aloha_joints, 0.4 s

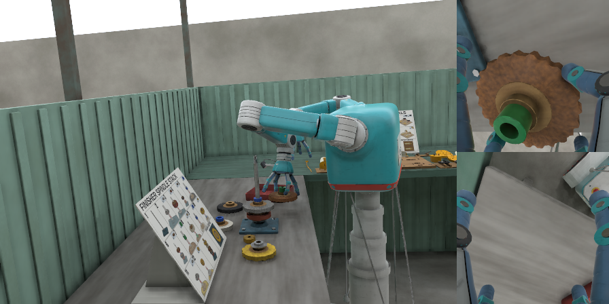R joints 70 85 -65 120 95 -84 -38, 394 -351 915, 1 0 -100, 1 100 0, 126, tips 0 -73 123, 73 0 123, 0 72 123, -72 0 123. L joints 102 42 -100 128 -89 81 59, 316 166 865, 4 30 -95, 71 -68 -18, 69, tips 0 44 123, 76 0 122, 0 -38 123, -76 0 122. Torso joints 386. Base. Camera -199 1695 1324, 43 -89 -17, -90 -42 -7
[1.782, 0.728, -1.740, 2.242, -1.554, 1.419, 1.034, 0.55, 0.000, 0.044, 0.123, 0.076, 0.000, 0.122, 0.000, -0.038, 0.123, -0.076, 0.000, 0.122, 1.221, 1.486, -1.138, 2.099, 1.661, -1.459, -0.671, 1.00, 0.000, -0.073, 0.123, 0.073, 0.000, 0.123, 0.000, 0.072, 0.123, -0.072, 0.000, 0.123, 0.386, 0.000, 0.000, 0.000]

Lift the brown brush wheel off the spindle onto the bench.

[1.728, 0.720, -1.764, 2.223, -1.605, 1.387, 1.028, 0.43, 0.000, 0.013, 0.113, 0.075, 0.000, 0.122, 0.000, 0.004, 0.102, -0.076, 0.000, 0.122, 1.221, 1.486, -1.138, 2.099, 1.661, -1.459, -0.671, 1.00, 0.000, -0.073, 0.123, 0.072, 0.000, 0.123, 0.000, 0.072, 0.123, -0.072, 0.000, 0.123, 0.386, 0.000, 0.000, 0.001]
